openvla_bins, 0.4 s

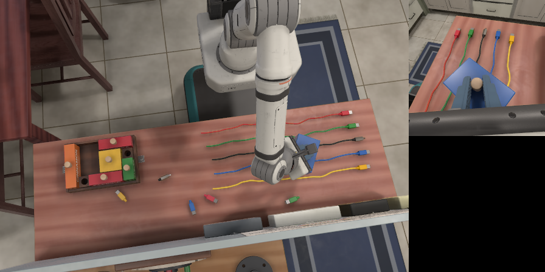R 305 47 987, 65 -14 74, 44 87 -23, 18. Camera 1099, 0 -24 -97

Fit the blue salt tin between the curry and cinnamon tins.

80 124 104 129 142 184 0
